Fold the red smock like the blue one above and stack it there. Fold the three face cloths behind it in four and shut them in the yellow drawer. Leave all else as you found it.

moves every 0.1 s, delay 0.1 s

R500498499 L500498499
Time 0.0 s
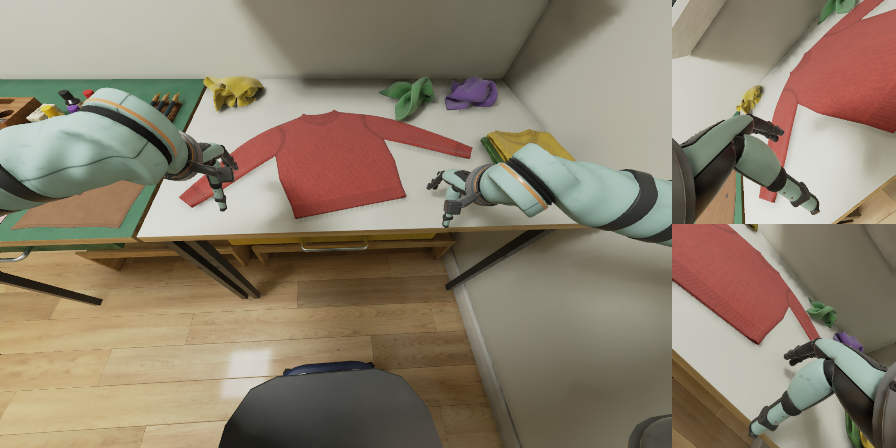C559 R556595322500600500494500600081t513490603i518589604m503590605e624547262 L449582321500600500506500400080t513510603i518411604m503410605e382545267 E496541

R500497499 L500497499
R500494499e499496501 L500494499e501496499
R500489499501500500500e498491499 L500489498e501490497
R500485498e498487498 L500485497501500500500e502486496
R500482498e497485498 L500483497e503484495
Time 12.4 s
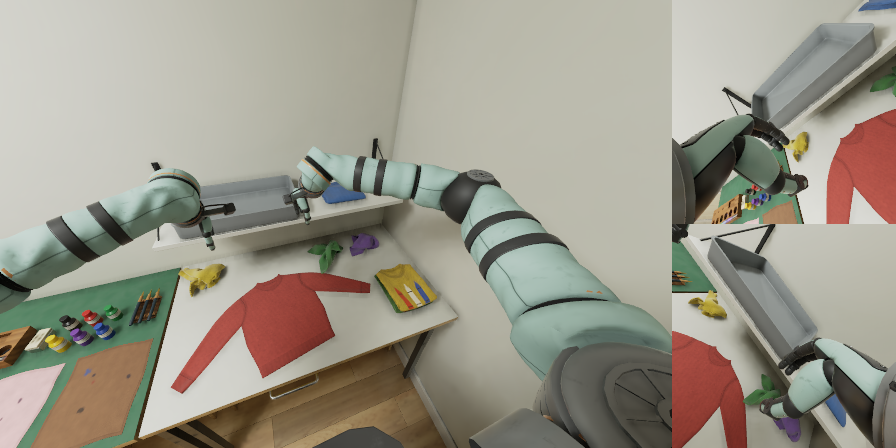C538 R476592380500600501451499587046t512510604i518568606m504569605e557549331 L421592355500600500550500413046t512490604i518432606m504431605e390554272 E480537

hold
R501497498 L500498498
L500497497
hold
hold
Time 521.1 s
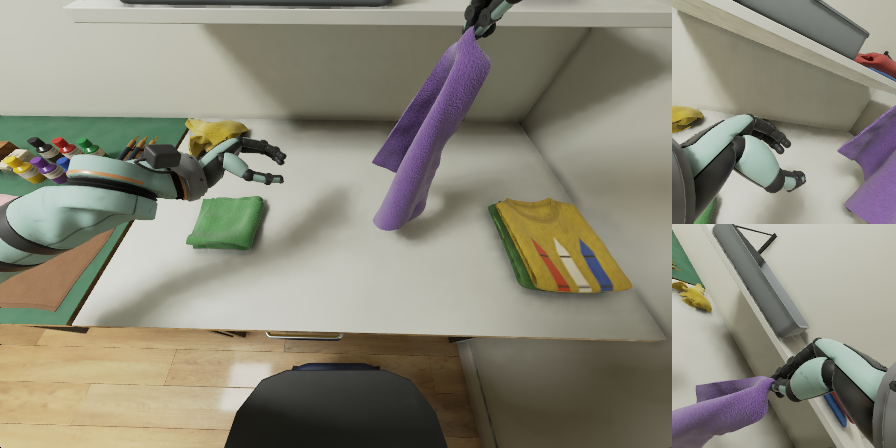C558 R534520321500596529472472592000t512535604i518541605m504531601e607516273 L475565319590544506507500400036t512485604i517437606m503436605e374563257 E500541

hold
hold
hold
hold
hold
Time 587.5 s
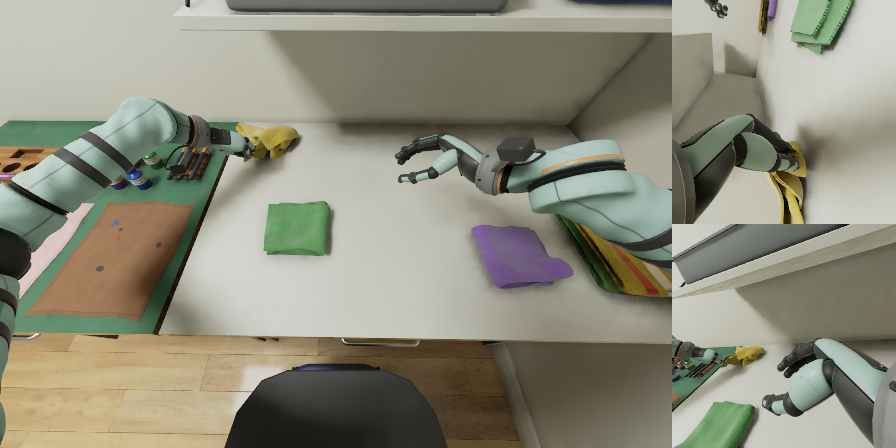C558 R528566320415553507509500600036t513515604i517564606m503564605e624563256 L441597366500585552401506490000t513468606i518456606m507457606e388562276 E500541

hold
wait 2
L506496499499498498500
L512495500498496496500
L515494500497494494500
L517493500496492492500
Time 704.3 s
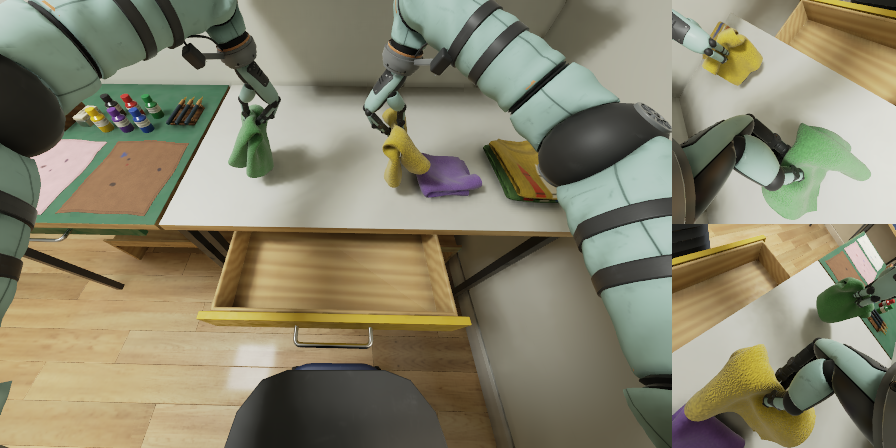C558 R527572353543590500410543501009t513517605i518539604m503538606e570539298 L457572361456590506410456500006t513481605i518463604m503463604e423525295 E500541

R501497497500500499500 L500497497
hold
hold
hold
hold
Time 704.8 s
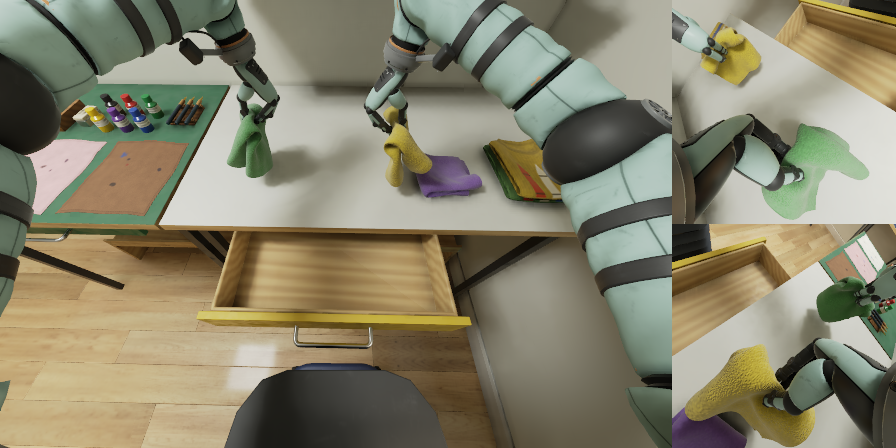C558 R527571352544590500410544501009t513517605i518539604m503538606e570539297 L456572361456590505410456500006t513481605i518463604m503463604e423525295 E500541

hold
hold
hold
hold
hold
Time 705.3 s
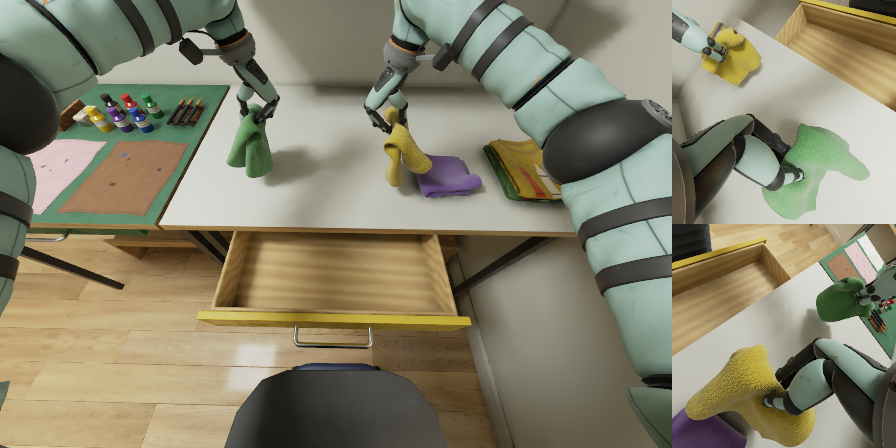C558 R527571352544590500410544501009t513517605i518539604m503538606e570539298 L456571361456590505410456500006t513481605i518463604m503463604e423525295 E500541

hold
hold
hold
hold
hold
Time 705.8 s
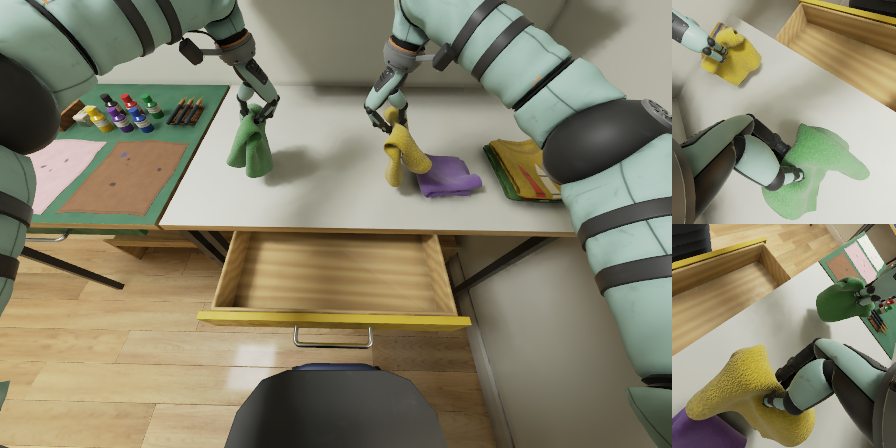C558 R527571352544590500410544501009t513517605i518539604m503538606e570539298 L456572361456590505410456500006t513481605i518463604m503463604e423525295 E500541

hold
hold
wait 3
R500498493500500500500 L501498491
R501498486 L502498485
R501498482500500501500 L502497480500500499500
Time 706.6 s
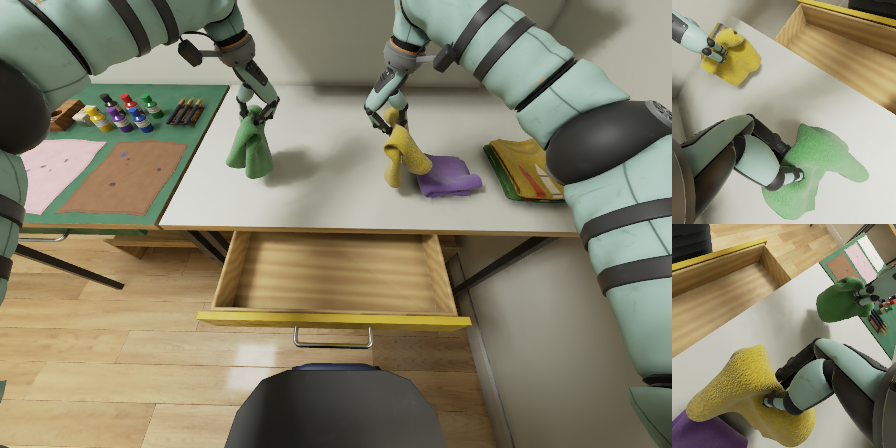C558 R527571351544590500410544501009t513517605i518539604m503538606e571539297 L457572358456590505410456500006t513481605i518463604m503463604e422524295 E500541

R502498480 L502497478499499498500
R502498478 L502498477
R501497477499500501500 L503498476499500499500e487495493
R501498477 L503498475498500499500e489493493
R502498477499501501500 L503498475
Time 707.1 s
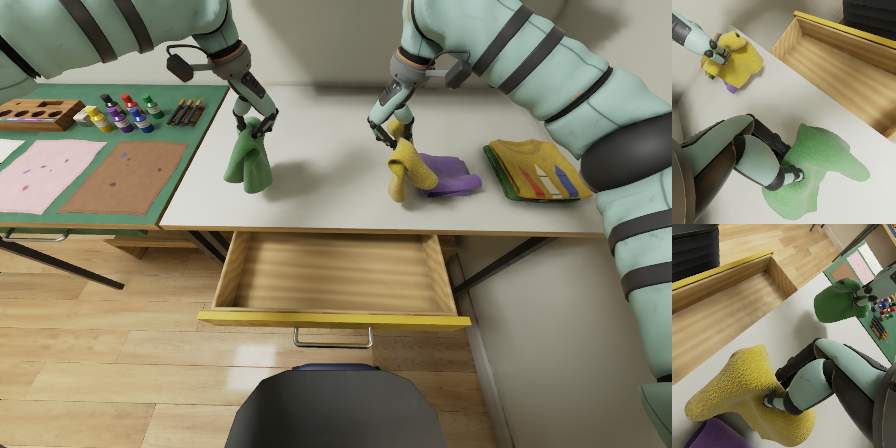C558 R528571340542591500409542501009t513517605i518539604m503538606e582540295 L458571347458591505409458500006t513481605i518463604m503463604e411521290 E500541

R502498477499501502500 L503498475499500499500
R502497478 L502497476499500498500
R502497477500500501500 L502497475
R501498477 L502498475498499499500
R501498477499500501500 L503498476498499499500
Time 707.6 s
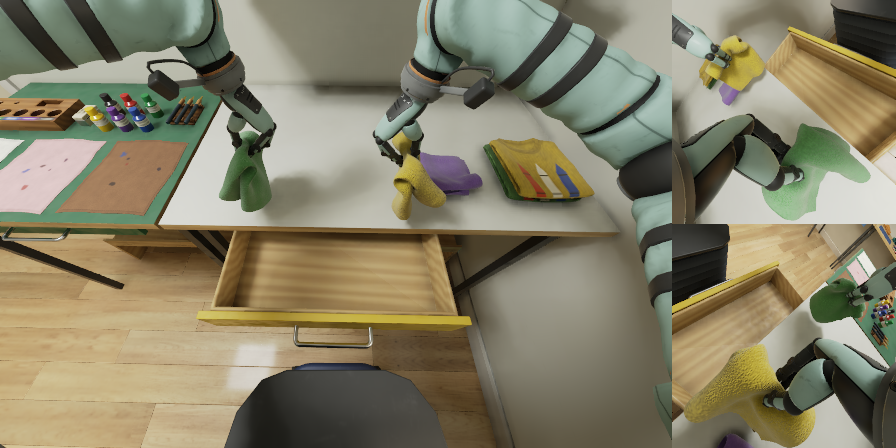C558 R529570327540592501408539501009t513517605i518539604m503539606e590540291 L459570333460592503408460500006t513481605i518463604m503463604e403518285 E500541

R502498478 L503498476
R502498478499500501500 L503498476499500499500
R502499478 L503498476498500498500
R501500477499500502500 L503499476
R501501478 L502500476499499499500
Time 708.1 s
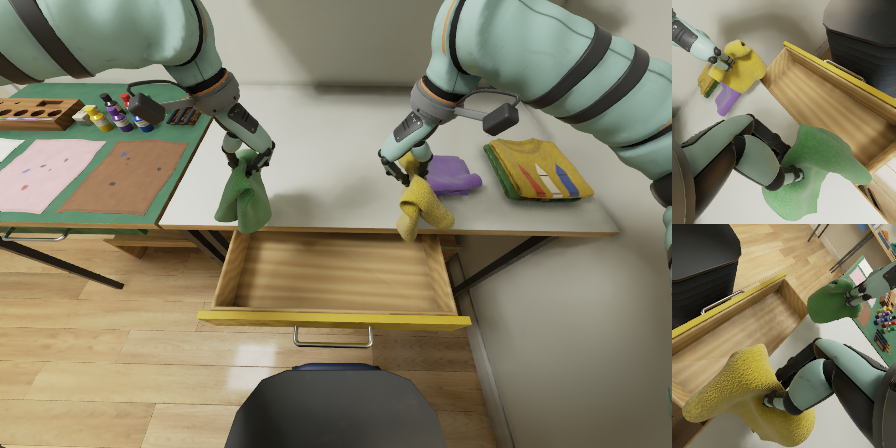C558 R529571315538593500407538501009t513517605i518539605m503539606e597539287 L461570320462593501407462500006t513481605i518463604m503463604e397516280 E500541

R502503478500500502500 L503502476499500499500
R502504478500500503500 L503503476499500498500
R502505479499500503500 L503504476500500498500e493498493
R502506479499500502500 L503505477500500498500
R502506480500500502500 L503506478499500498500
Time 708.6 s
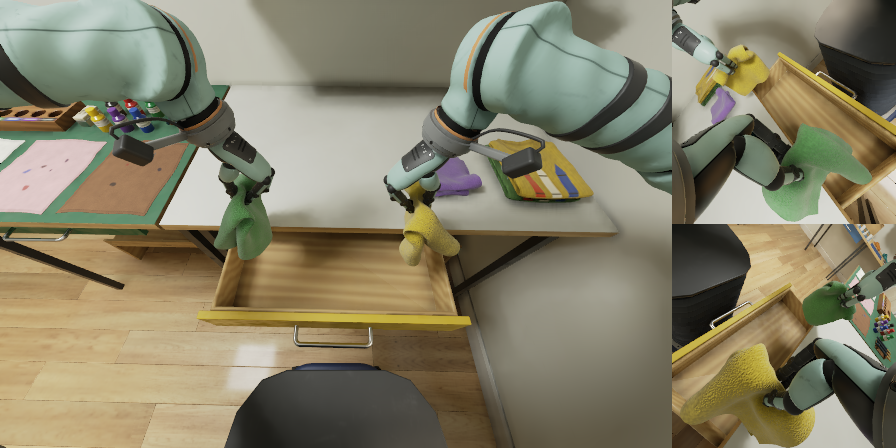C558 R530575303533594500406533501009t513517605i518540605m503539606e605542282 L463574307466594501406466500006t513481605i518463604m503463605e392516275 E500541

R501508482500500503500 L503507478499500498500
R501510485 L503508481500500498500
R501513488499500502500 L502511484
R501516492 L502515488499500499500
R500518495500500502500 L502518492499500498500
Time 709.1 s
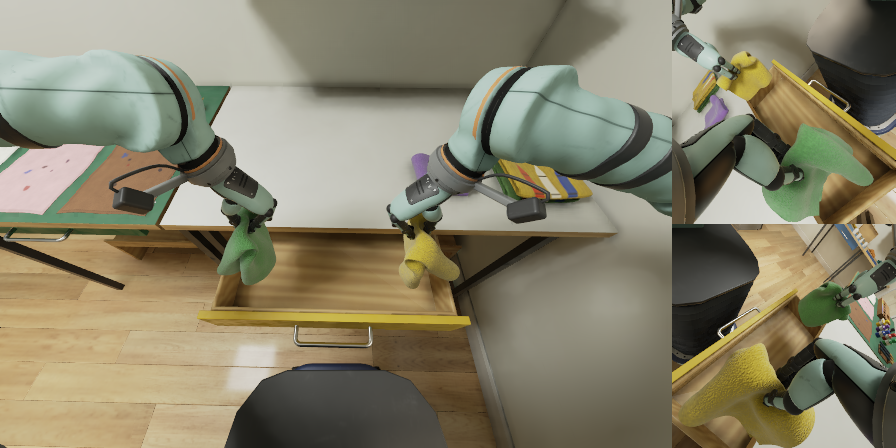C558 R531581296529596500404529501009t513518605i518540605m503539606e608546279 L464579298468595501405468500006t513481605i518463604m503462605e389517274 E500541

R500519497500500502500 L501520495
R501519498 L500521497500500499500
R501520498500500501500 L500522498
R501520498 L499522498
R502519498 L499520498
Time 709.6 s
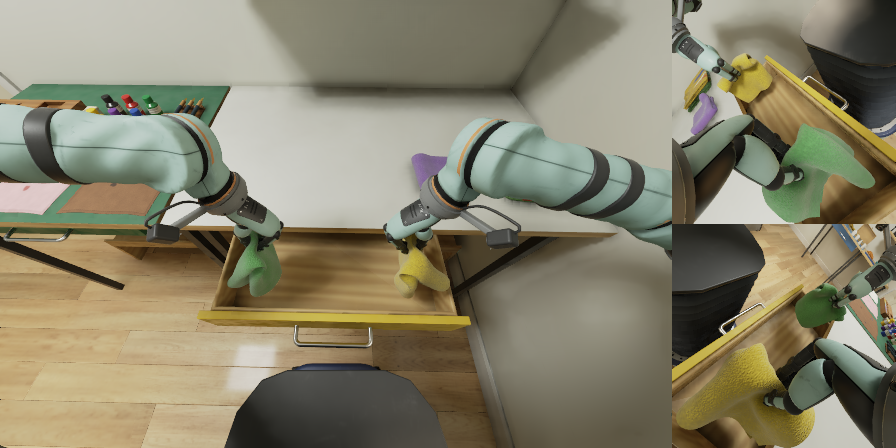C558 R531593295527596499404527500009t513518605i518540605m503539606e610554277 L464592296470595500405470500006t513481605i518462604m503462605e389524276 E500541

R502518499e501518496 L499519499
R502515499 L498516499e502508504
R502512499 L498513499
L499507499
R500501499
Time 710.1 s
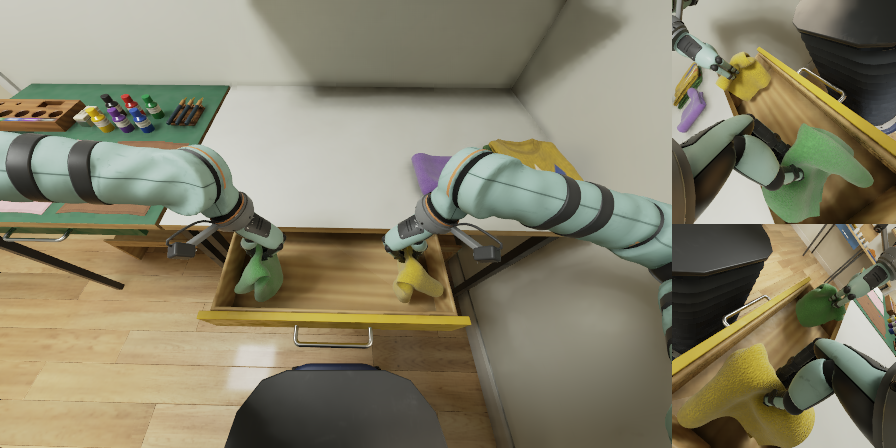C558 R532601295527596499404527500009t513518605i518540605m503539606e611561274 L464601296470595500405470500006t513481605i518462604m503462605e389528277 E500541

hold
L500498499
R500498499
hold
hold
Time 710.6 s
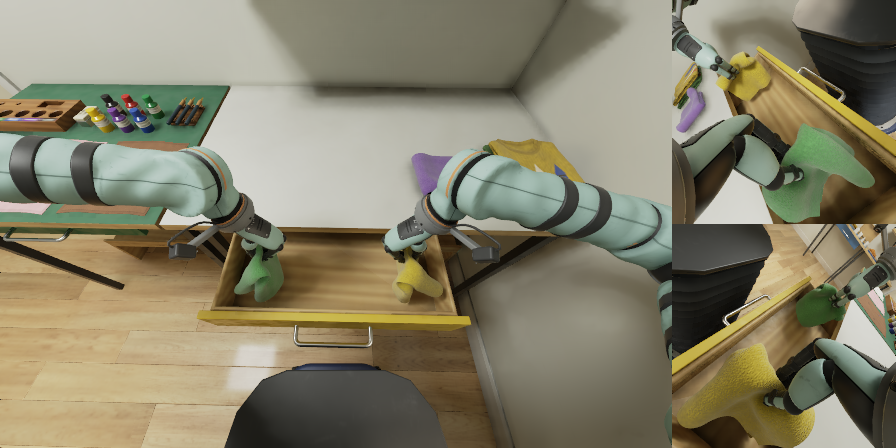C558 R532602295527596499404527500009t513518605i518540605m503539606e611562274 L464602296470595500405470500006t513481605i518462604m503462605e389529278 E500541

R499498500 L500499500
hold
hold
hold
hold
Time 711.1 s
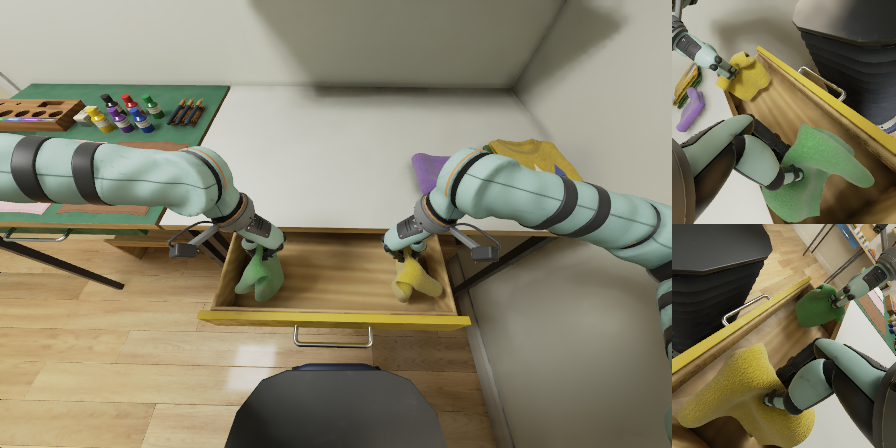C558 R532602295527596499404527500009t513518605i518540605m503539606e611562274 L464602296470595500405470500006t513481605i518462604m503462605e389529278 E500541

hold
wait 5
L497498499
L493498500
L490498500500500501500
L489498499
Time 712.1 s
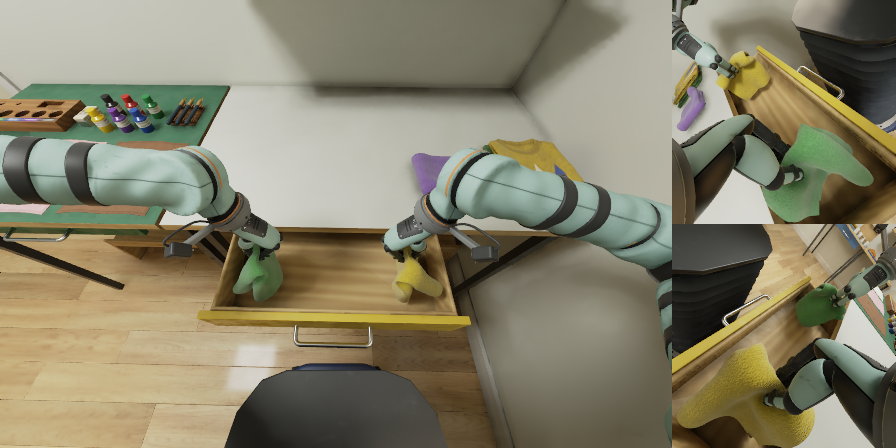C558 R532602295527596499404527500009t513518605i518540605m503539606e611562274 L461602297470595500405470500006t513481605i518462604m503462605e388529277 E500541

L488498499500500502500
L487498499
L487498499500500502500
L488499500
L489499500501500502500
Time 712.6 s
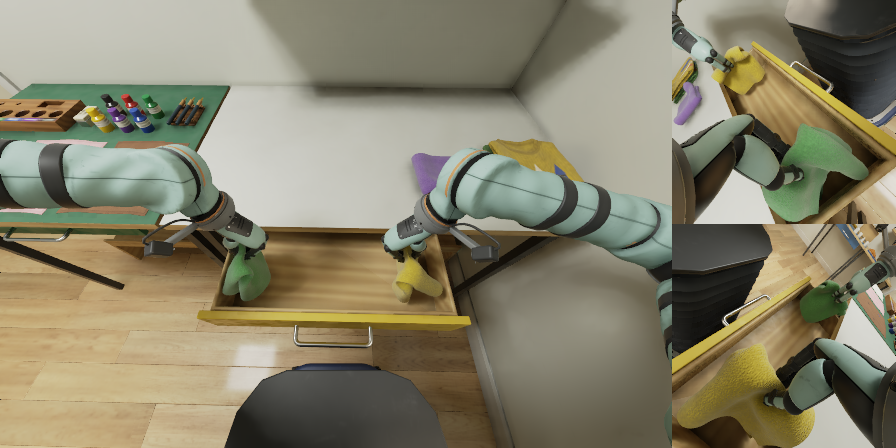C558 R532602295527596499404527500009t513518605i518540605m503539606e611562274 L455601297467594500406467500006t513481605i518462604m503462605e384528272 E500541

L490500499500500502500
L493502499500500503500
L498504500500500505500
L503505499500500505500
L508505499500500504500
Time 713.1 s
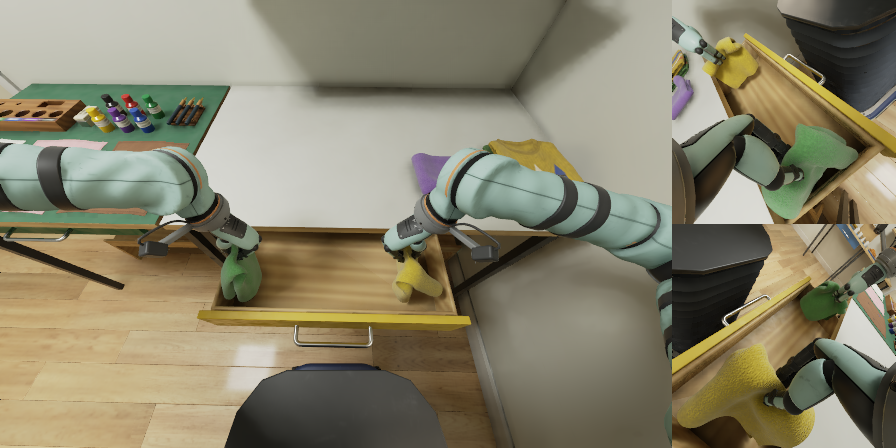C558 R532602295527596499404527500009t513518605i518540605m503540606e611562274 L451603297462592500408462500005t513481605i518463604m503463605e383528271 E500541

L510504499501500503500
L512504499501500503500
L513505499500500502500
L513504499500500502500
L512504498
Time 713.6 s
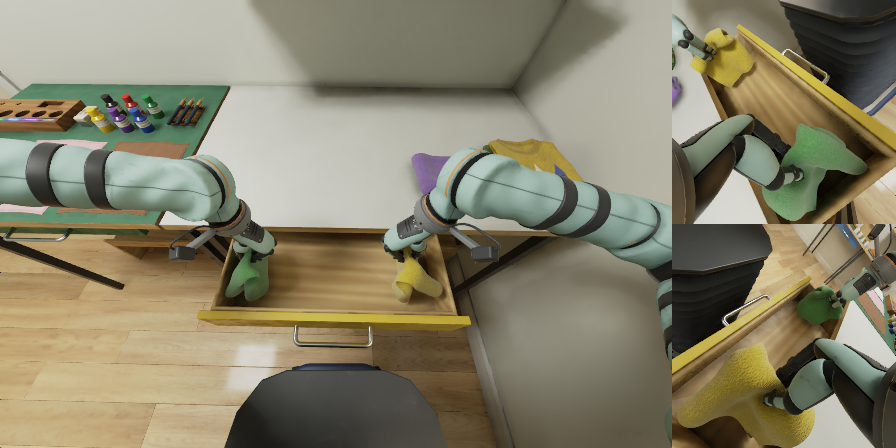C558 R532602295527596499404527500009t513518605i518540605m503540607e611562274 L457607297457590500410457500005t513481605i518463604m503463604e391530280 E500541

L512503499500500501500
L512503499500500501500t504465487
L513503499500500501500
L513503499500500501500
L512504499501500501500
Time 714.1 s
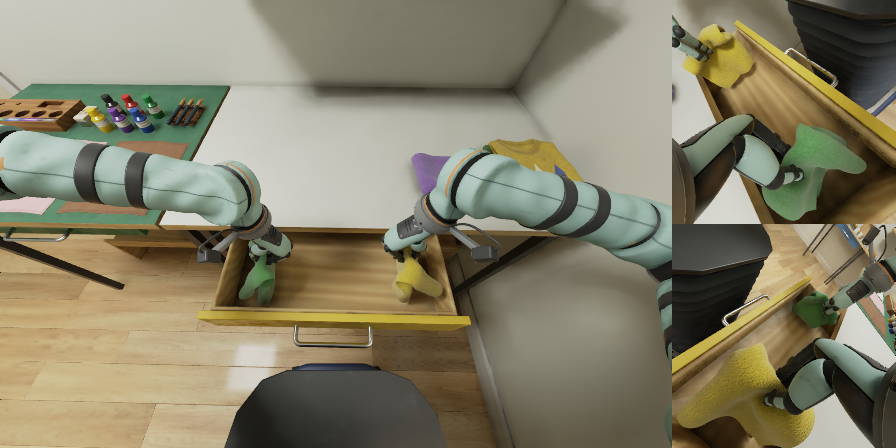C558 R532602295527596499404527500009t513518605i518540605m503540607e611562274 L464609297455589500411455500005t513481605i518463604m503463605e396531284 E500541

L512505499501500501500
L511505499
L511505499e513503508
L511506498500500501500
L510506498
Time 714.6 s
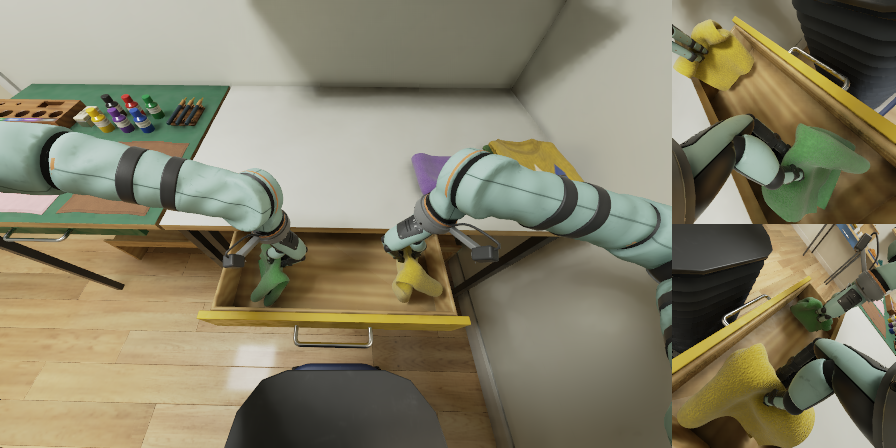C558 R532602295527596500404527501009t513518605i518540605m503540607e611562274 L470613297453589501411453500005t513481605i518463604m503463605e403533289 E500541

L510506499
L510507499
L510507499
L509507499
L509508499
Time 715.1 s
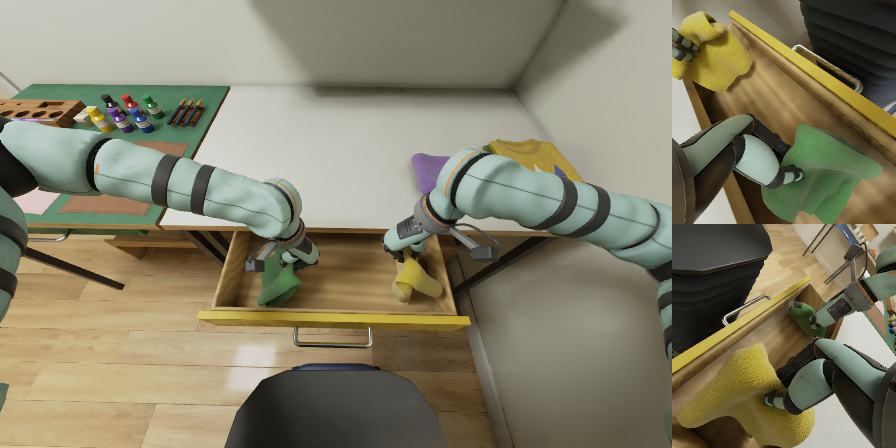C558 R532602295527596499404527500009t513518605i518540605m503540607e611562274 L476618297453588500412453500005t513481605i518463604m503463605e409537293 E500541

L508509499
L507509499500500499500
L507509499
L507510499500500499500
L505510499500500498500
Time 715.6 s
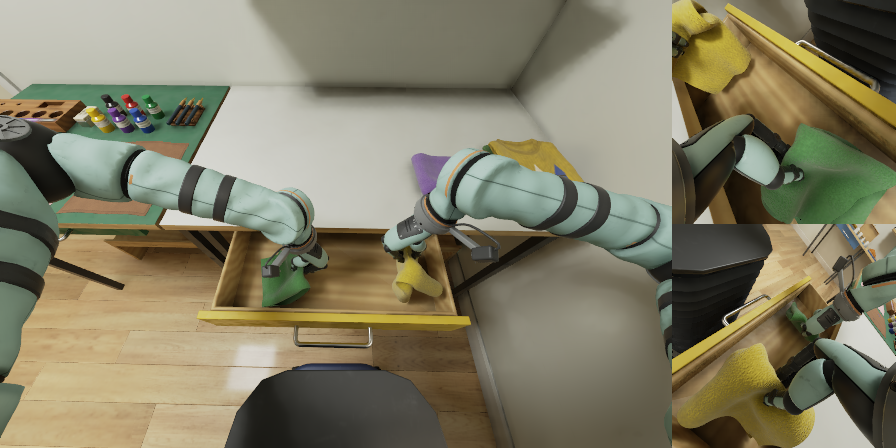C558 R532602295527596499404527500009t513518605i518540605m503540607e611562274 L481624297454589500411454500005t513481605i518462604m503463605e415542296 E500541

L504509499501500497500
L503507499
L502506499500500499500
L501503499500500499500
hold
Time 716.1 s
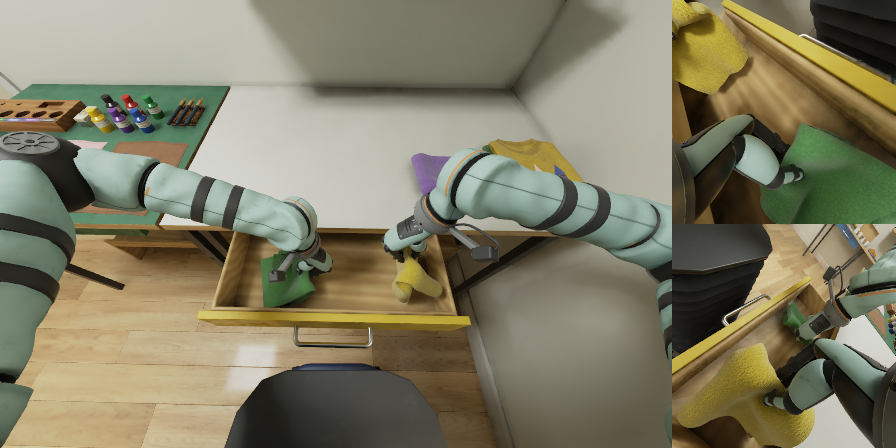C558 R532602295527596499404527500009t513518605i518540605m503540607e611562274 L482629297456590500410456500005t513481605i518462604m503463605e415546296 E500541

hold
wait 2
R503500499 L499499499
R505502500 L498500500
R505503500501500499500 L497500500500501500500
R505504499501501498500 L497500500
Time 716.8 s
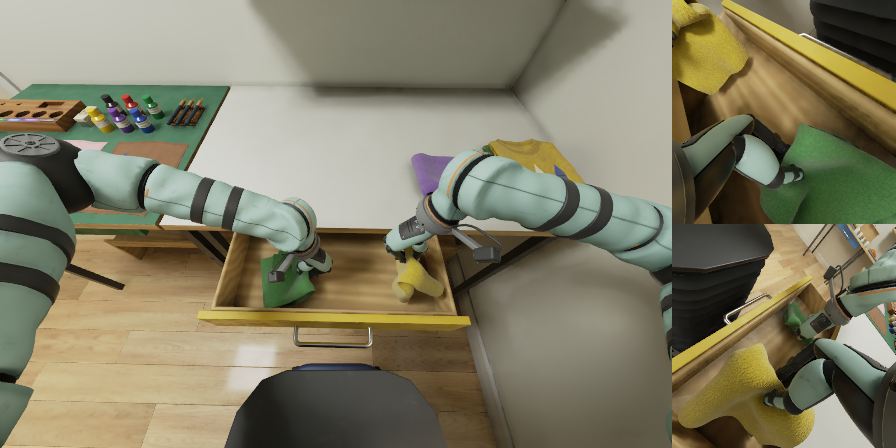C558 R533602295527596500404527500009t513518605i518540605m503540607e611562273 L482629297457590500410457500005t513481605i518462604m503463605e415547295 E500541

R503505499500501497500 L496500500499501500500
R500505500500500496500 L496500500499501500500
R495505500500500495500 L496500500
R492505499500500495500 L496500500500501500500
R491505499501500495500 L497500500
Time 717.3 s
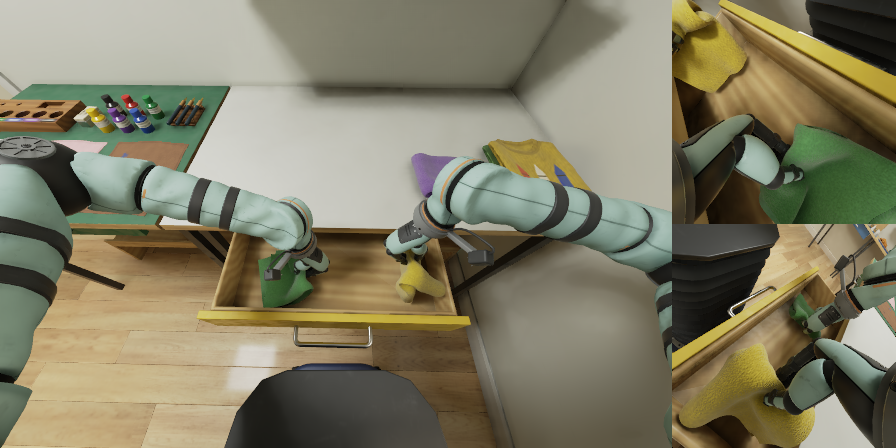C558 R534606296533595499405533501009t513518605i518540605m503539606e610563275 L480630297457590500410457502005t513481605i518462604m503463605e413547295 E500541

R489505499501500496500 L497500500499501500500
R489505499500500497500 L496500500499502500500
R490505499500500497500 L496500500
R489505499500500497500 L497500499
R489505498500500497500 L496500499500501501500
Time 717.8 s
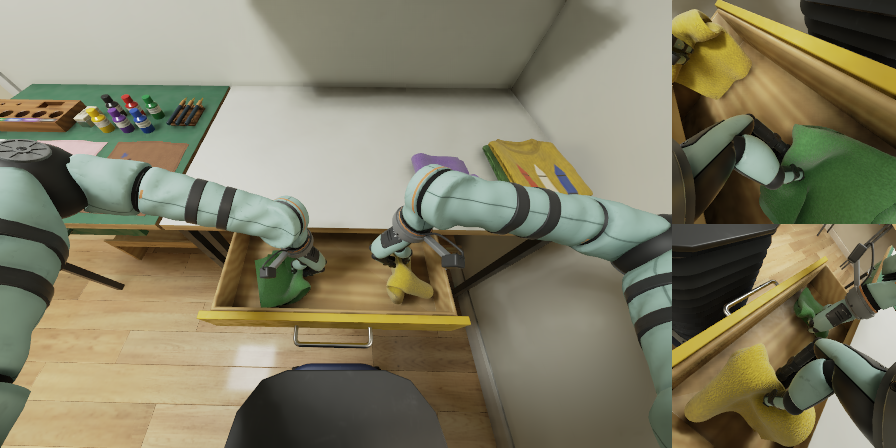C558 R529610296539592500408539501009t513518605i518540605m503539606e603564280 L479630298457590500410457505005t513481605i518462604m503463605e412548294 E500541

R490505499 L496500500
R490505499501500498500 L496499500499501500500
R490506499501500498500 L496499500
R491506499500500498500 L496499500500501500500
R491506499 L496499500500501500500
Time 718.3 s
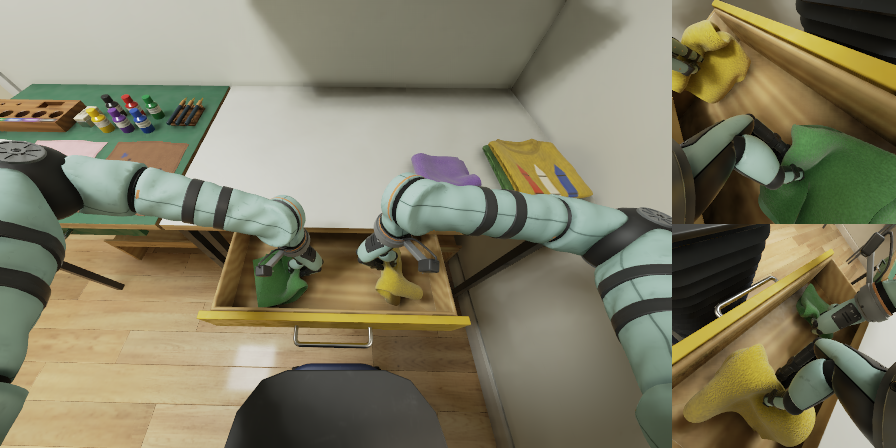C558 R523614296543590500410543501009t513518605i518539605m503539606e596567284 L477631298457590500410457507005t513480605i518462604m503463605e410548294 E500541

R491506499500500499500 L496500499
R491507499 L497500499499501500500
R491507499500500499500 L496499500
R492507499 L496499500
R493507499501500499500 L496499500500501500500
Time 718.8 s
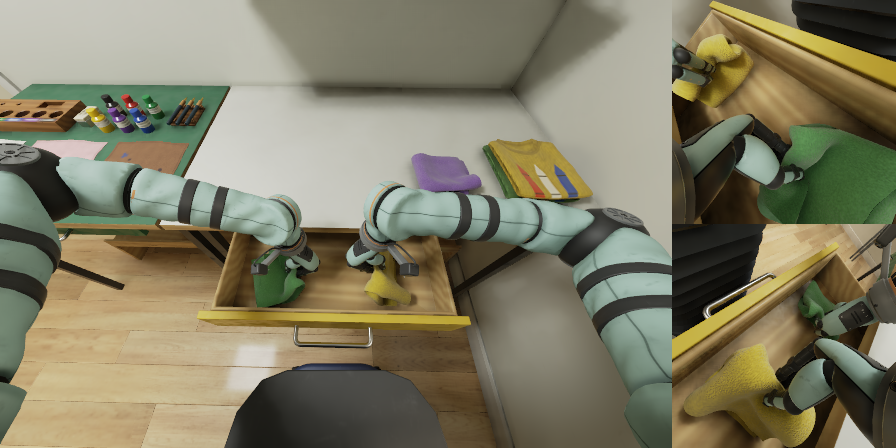C558 R518618295545589499411545501009t513517605i518539605m503539606e591570286 L475631299457590500410457509005t513480605i518462604m503463605e409548293 E500541

R493508499 L496499500
R494508499500500500500e494512499 L496499500500501500500
R495509499 L497500500
R496509499 L497500500499501500500
R497509499501500501500 L496499500
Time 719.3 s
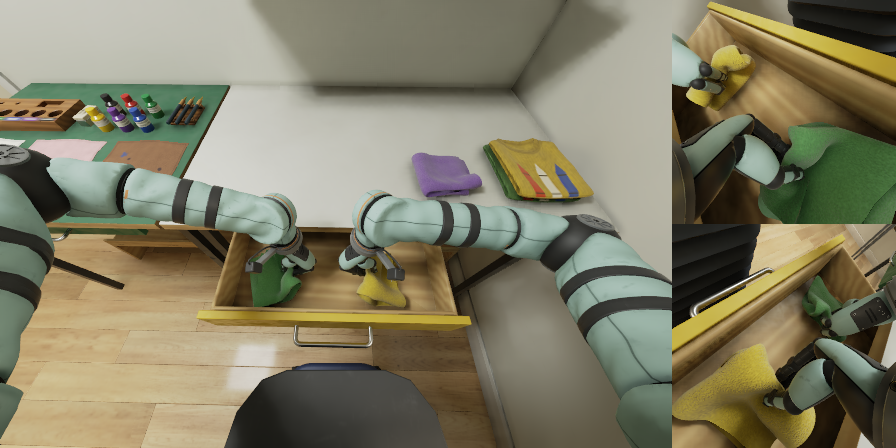C558 R515623295545589500411545501009t513517605i518539605m503539606e587574286 L473631299457590501410457511005t513480605i518462604m503463605e407548292 E500541

R498509499 L496499499
R499507499500500501500 L497499499500501501500
R499505499500500501500 L498499500
R500503499
R500500500
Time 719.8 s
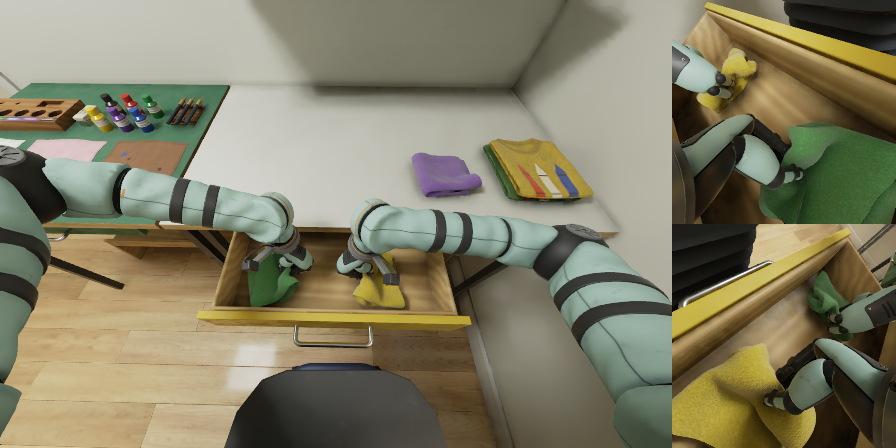C558 R514628295543590500410543501009t513518605i518539605m503539606e587578284 L471631299456590500411457512005t513480605i518462604m503463605e406548292 E500541

hold
hold
R503499499
R507500499 L501499499
R509501500500500499500 L502499499
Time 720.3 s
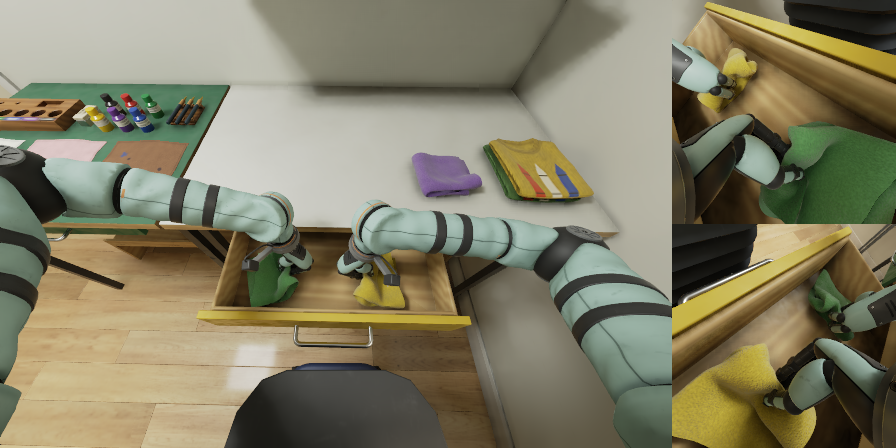C558 R515629295543590500410543501009t513518605i518539605m503539606e588579284 L471631299456590500411457512005t513480605i518462604m503463605e407548292 E500541

R510501500 L503499499
R511501500499500499500 L503499499
R512502500 L503499499
R512501500500500498500 L503499499501499500500
R512500500 L503499499
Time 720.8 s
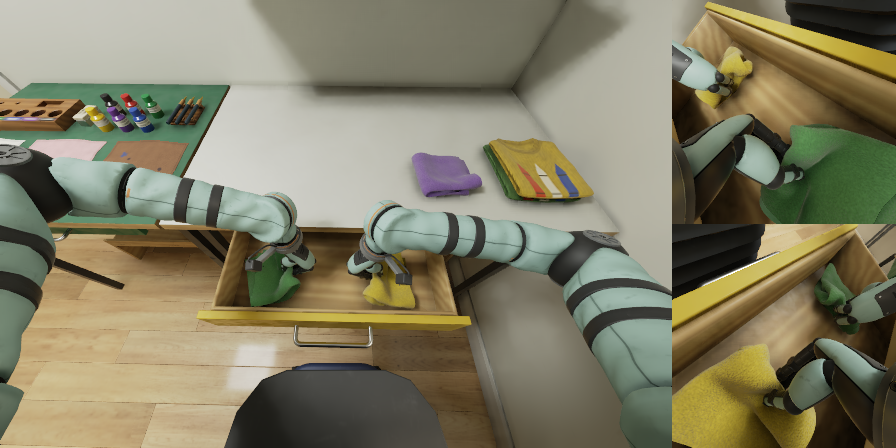C558 R520630296544590499410544501009t513518605i518539605m503539606e592578282 L473631299456590500411457512005t513480605i518462604m503463605e408548292 E500541

R511500500 L503499499
R511500500500500499500 L503499499
R512500500500500498500 L503499499
R512499499 L503498499
R512499500 L503498499500499499500
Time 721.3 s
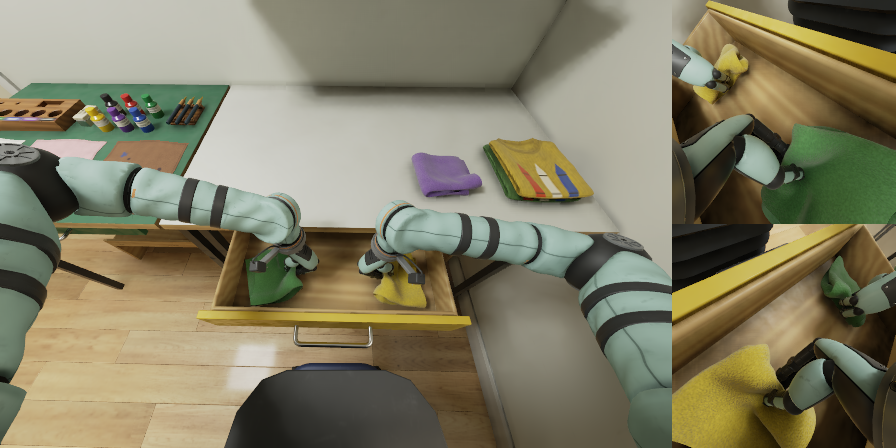C558 R528631296547588500412547501009t513518605i518539605m503539606e598576279 L475631299456590501411457511005t513480605i518462604m503463605e409548293 E500541

R510499500500500499500
R509499500 L502499499
R508499500500500499500
R505499499500500499500
R501499499
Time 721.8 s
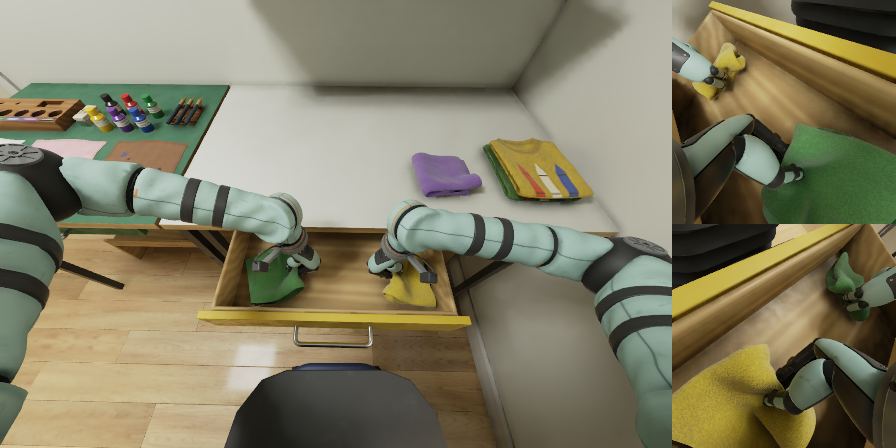C558 R532631297547588500412547501009t513518605i518539605m503539606e601575277 L476631299457590500410457511005t513480605i518462604m503463605e410548293 E500541

hold
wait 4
R500500499
hold
hold
hold
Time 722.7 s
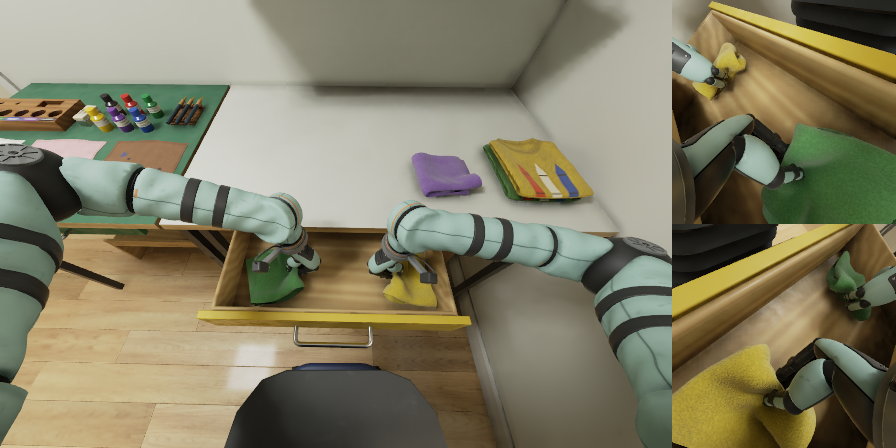C558 R532631296548588500412548501009t513518605i518539605m503539606e601575277 L476631299457590500410457511005t513480605i518462604m503463605e410548293 E500541

R498499499
R496499499
R495498500500500501500
R494498500e497506499
R493499499500500501500
R493499499500500502500
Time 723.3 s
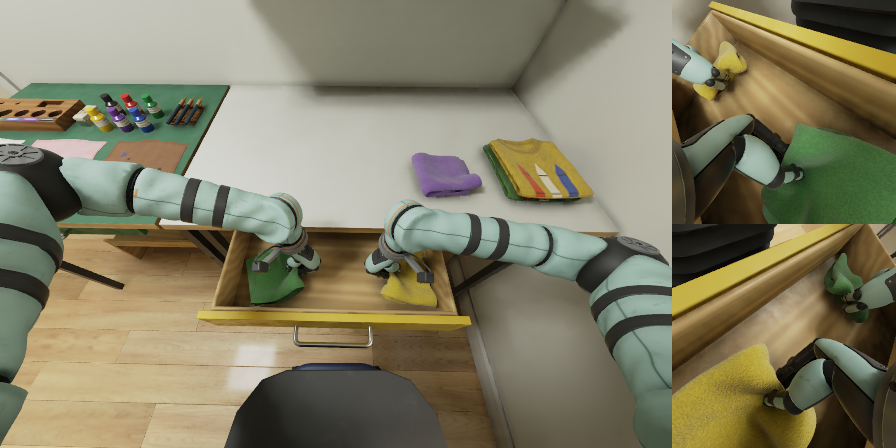C558 R530631297547588499412547500009t513518605i518539605m503539606e599577278 L476631299457590500410457511005t513480605i518462604m503463605e410548293 E500541

R493498499501500502500
R494498499501500501500
R494498499500500501500
R495498499500500501500
hold
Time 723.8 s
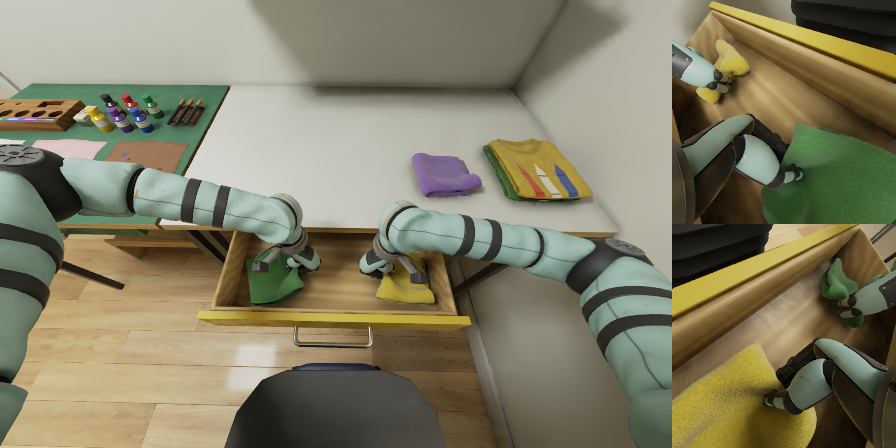C558 R526631297544590500410544501009t513518605i518539605m503539606e597578278 L476632299457590500410457511005t513480605i518462604m503463605e410548293 E500541

hold
R500499499
hold
Rt503534488i497481489m501489493 Lt503466488
R500498499t502525493i499491495m500498497 L501498499t501476492i498507496m501500498
Rt500508498i500512501m500516500 Lt500494498i500485502m500483501
R500497499t500495500i501527502m500527500 L500497499t500508499i501473501m499474501
Rt499492500i497527500m501523499 Lt500512499i503476500m500473500
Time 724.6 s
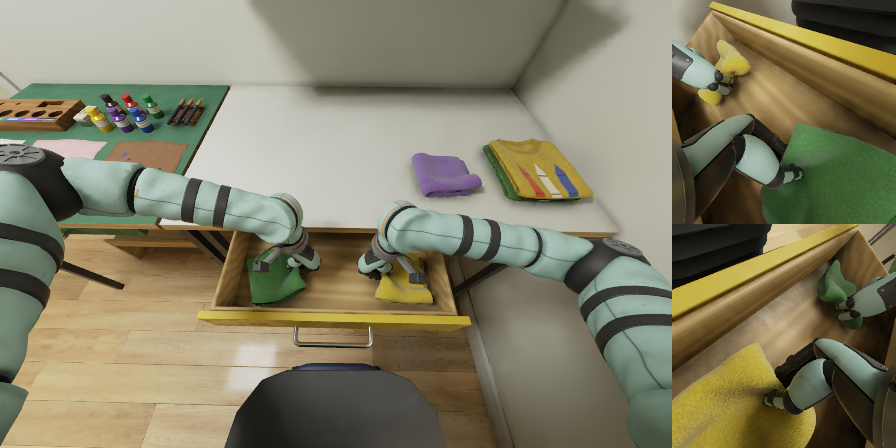C558 R526631297544590500410544501015t513519605i521546606m503548606e597578278 L476631299457590500410457511011t513478604i515454605m503454605e410548293 E500541

Rt499489500i496522498m501520498 Lt500515500i503478498m501480499
R500497500t500494500i498509498m500508499 L500498499t500507500i501491499m501491499
R499496500t500498500i499501500m500502500 L500496499t500502500i500497500m500498500
R499496499 L501495499
R499495499 L501495499
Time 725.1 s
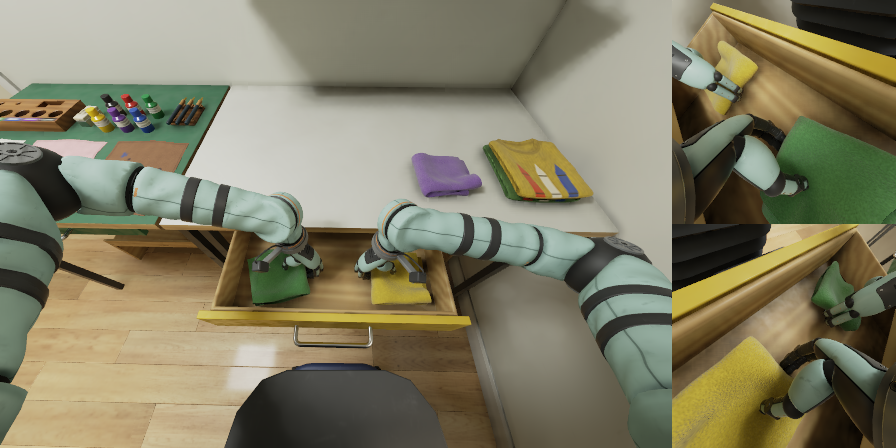C558 R525630297544590500410544501047t512510605i517570605m504569605e597578279 L476630299457590500410457511047t513491604i518431605m503431605e410548293 E500541

R499495499t500501500i501499500 L501495499
R499495499 L501496499
R499495499 L501495499
R498493499 L501493499
R498491499 L502491499
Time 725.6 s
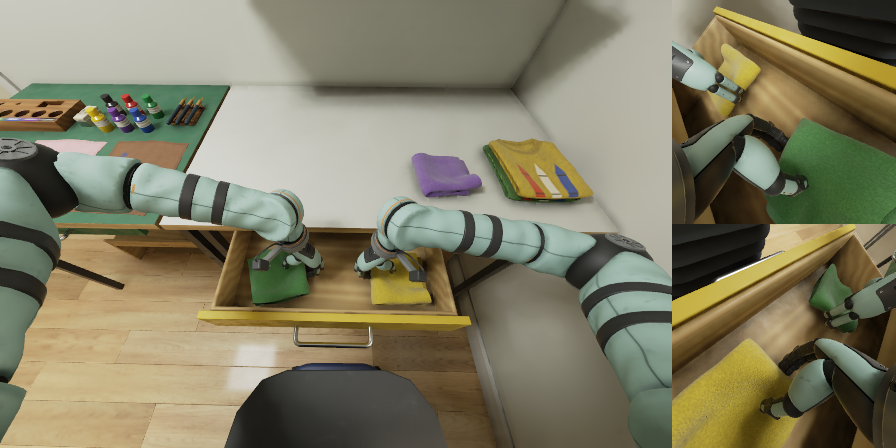C558 R525628297544590500410544501045t512511605i518568605m504568605e597577280 L476629299457590500410457511046t513490604i518432605m503432605e410547293 E500541

R498490499 L502490499
R497489499 L502489499
R497489499 L502489499
R498491499 L502491499
R499494499 L501494499
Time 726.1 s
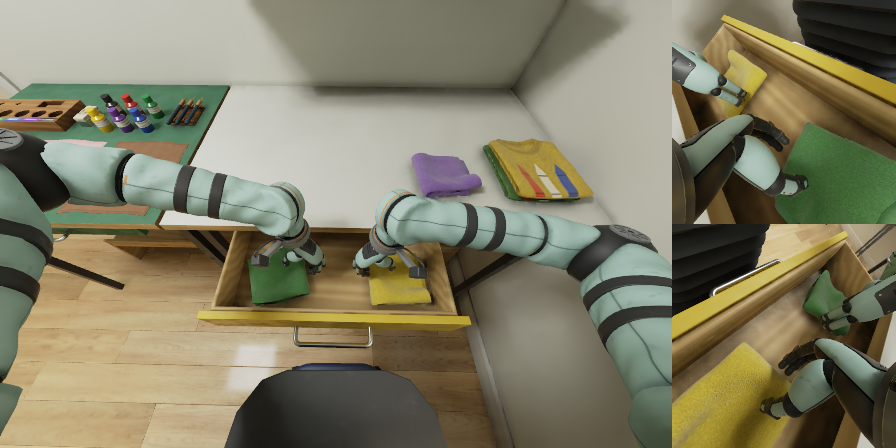C558 R523623297544590500410544501045t512511605i518568605m504568605e596573282 L478624299457590500410457511046t513490604i518432605m503432605e410543294 E500541

hold
hold
hold
R501489500500500501500 L498493499
R503478501500500502500 L497488499501499499500
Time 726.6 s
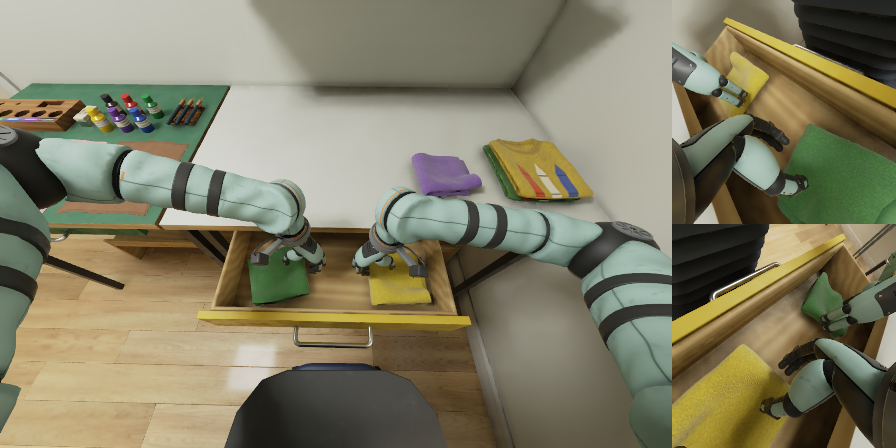C558 R523620297543590500410543501045t512511605i518568605m504568605e596571282 L478622299457590500410457511046t513490604i518432605m503432605e410542293 E500541

R505472501500500503500 L496484498501499498500
R506470502500500504500 L494482498501499497500
R508470506500500504500 L493481498501498497500
R511470511500500504500 L493480498500498497500
R514472515499500504500 L493479499500499497500
